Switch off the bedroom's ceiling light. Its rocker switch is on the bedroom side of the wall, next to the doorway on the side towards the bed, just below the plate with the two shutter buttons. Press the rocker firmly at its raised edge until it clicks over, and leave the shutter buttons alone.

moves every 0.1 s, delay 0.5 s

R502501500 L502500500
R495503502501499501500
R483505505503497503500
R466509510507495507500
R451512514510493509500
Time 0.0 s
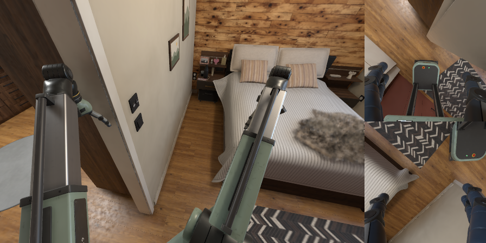C541 R594619385500600500416500446126t500425646i512574647m488574647e585569365 L403610361500600500584500554126t500575645i512426647m488426647e414559339

R440515517512492511500
R435516518512491512500
R433517519512490513500
R433517519513490513500
R432517520513490514500
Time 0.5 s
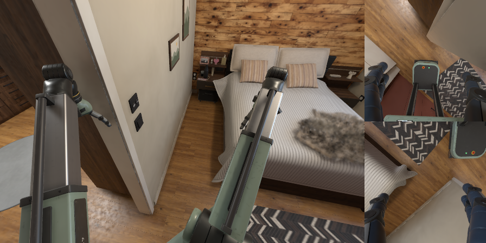C541 R585621388495600506418499442126t500425646i512574647m488574647e580571364 L403610361500600500584500554126t500575645i512426647m488426647e414559339

R432516520513490514500
R432517520513490514500
R432517520513490513500
R432517519513491513500
R432517520514491513500
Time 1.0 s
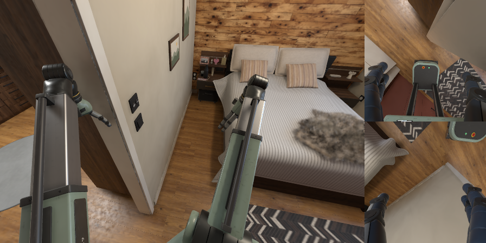C541 R559628396478595520427497432126t500425646i512574647m488574647e566579361 L403610361500600500584500554126t500575645i512426647m488426647e414559339

R432517520514490513500
R432517520514490513500
R433517520513490513500
R433517520513490513500
R432517520513490513500
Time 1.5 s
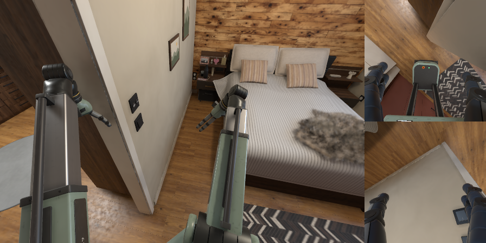C541 R533633403461587531436498423126t500425646i512574647m488574647e555587361 L403610361500600500584500554126t500575645i512426647m488426647e414559339

R432518521513491513500
R432518521513491513500
R432518521513491513500
R438516519513491512500
R448514516511492511500
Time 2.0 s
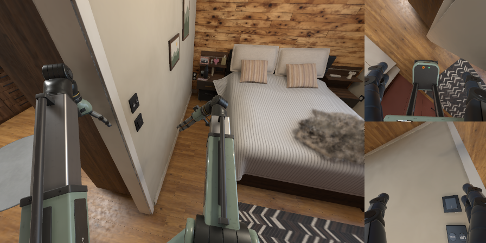C541 R506639412442572538447502415126t500425646i512574647m488574647e542599363 L403610361500600500584500554126t500575645i512426647m488426647e414559339

R464510512508495508500
R480506507
R492503503502499502500
hold
hold
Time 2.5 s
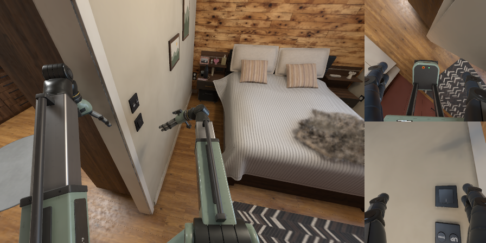C541 R479645420427555541457509410126t500425646i512574647m488574647e527612369 L403610361500600500584500554126t500575645i512426647m488426647e414559339

hold
hold
hold
hold
R504501500
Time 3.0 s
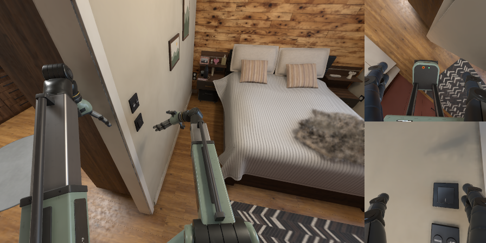C541 R471647422423548541460512409126t500425646i512574647m488574647e522618372 L403610361500600500584500554126t500575645i512426647m488426647e414559339

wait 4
R495504506
R488509513
R480513519
R476515522
R472514521
R471512519
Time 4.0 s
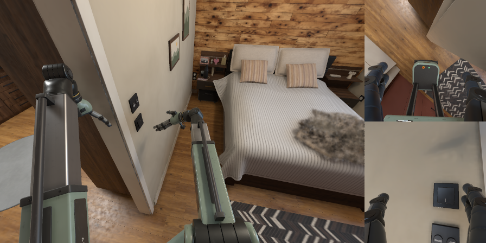C541 R472647423423548541460512409126t500425646i512574647m488574647e522618372 L403610361500600500584500554126t500575645i512426647m488426647e414559339

R471509516
R473506512
R476503508
R480501506
R483500504
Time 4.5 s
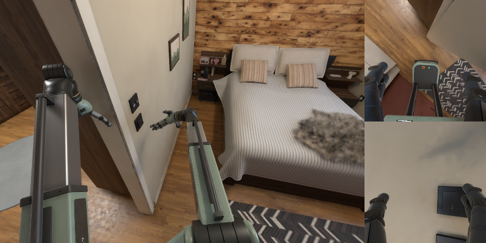C541 R464652429422548540460512409126t500425646i512574647m488574647e516621379 L403610361500600500584500554126t500575645i512426647m488426647e414559339

R485500503
R490500502
hold
hold
hold
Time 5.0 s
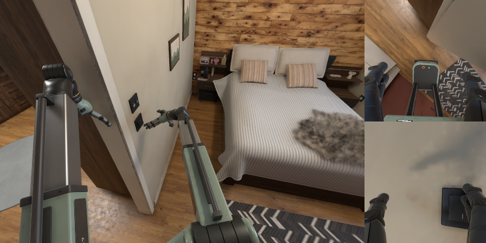C541 R452654434423549541460512409126t500425646i512574647m488574647e506623385 L404610361500600500584500554126t500575645i512426647m488426647e414559339

R510500497
R523500495
R539501492
R550501490
R552500490
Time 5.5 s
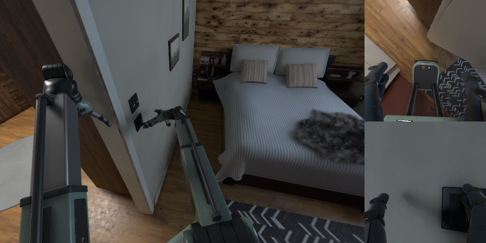C540 R448651438422549539462512408126t500425646i512574647m488574646e504620389 L404607363500600500584500555126t500575645i512426647m488426647e414556341

R547499491499501499500
R533499493
R519499496 L501500499
R509500498499500500500
hold
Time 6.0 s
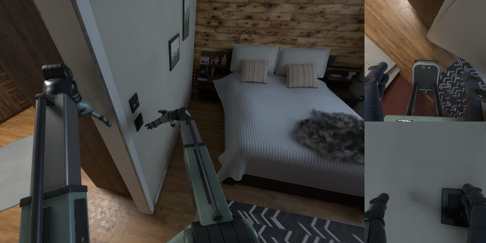C541 R461654433423548541460512409126t500425646i512574647m488574647e515623382 L404610361500600500584500554126t500575645i512426647m488426647e414559339

hold
hold
hold
hold
hold
